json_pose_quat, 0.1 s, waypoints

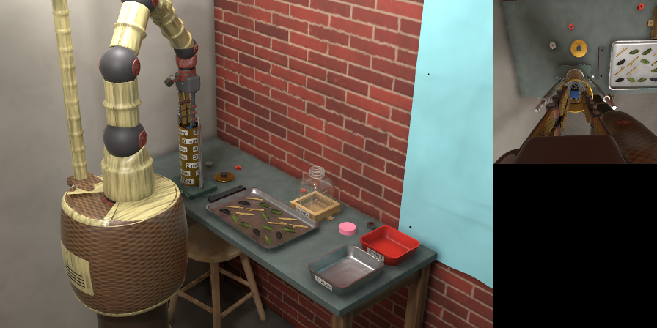R 472 245 1048, 1 0 -100, -6 -100 0, 27. Base. Camera -989 -1632 2046, 61 65 -45, 73 -68 0
{"arm": {"position": [0.472, 0.245, 1.048], "rotation": [0.000, -1.000, 0.028, -0.004], "gripper": 0.027}, "base": [0.000, 0.000, 0.000]}

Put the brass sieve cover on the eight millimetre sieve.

{"arm": {"position": [0.517, 0.242, 1.072]}, "base": [0.000, 0.000, 0.001]}
